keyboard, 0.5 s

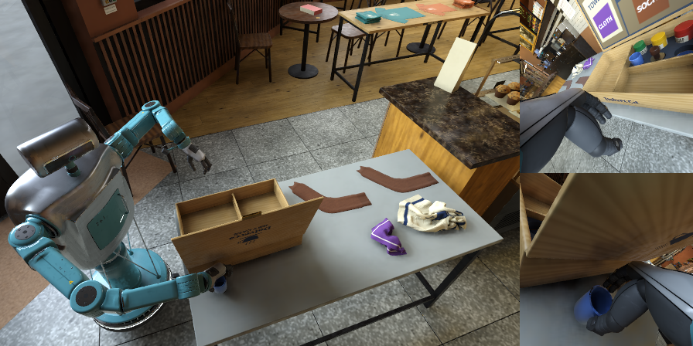R -169 1100 537, 7 99 8, 63 -11 77, 62, tips 15 8 125, 21 86 126, 4 86 125. L -298 1004 1037, 0 100 0, -95 0 31, 40, tips 15 -19 124, 21 -74 125, 4 -74 125. Base. Camera 1162, -1 70 71, 100 2 0

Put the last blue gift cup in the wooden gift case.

R> f5 x2 thumb 0 3 0 index 0 -3 0 middle 0 -3 0 L> x1
